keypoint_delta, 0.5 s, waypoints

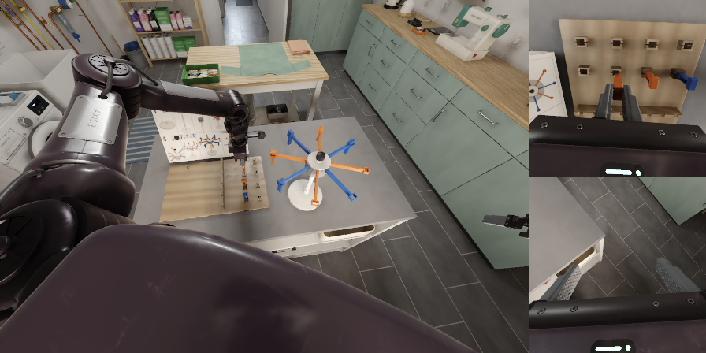R 571 386 107, 40 83 39, 86 -20 -47, 110. L -98 619 475, 0 100 0, 9 0 -100, 13. Base. Head 22 57. Camera 1609, 0 84 54, 100 0 0

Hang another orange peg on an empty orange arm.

R500500499501500501501500500 L548370451489500514512500484 B500500500 E501500
